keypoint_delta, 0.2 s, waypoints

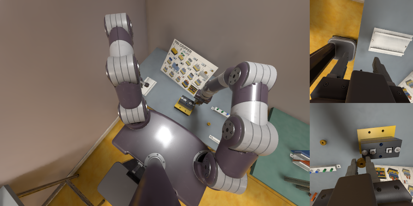R 312 748 314, 1 100 1, -87 0 50, 24. L -131 765 426, 0 100 1, 57 -1 82, 66. Base. Camera 913, 0 92 38, 100 0 0

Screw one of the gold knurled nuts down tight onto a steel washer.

R483498500477500513519500487 L501500500501500500500500500 B500500500
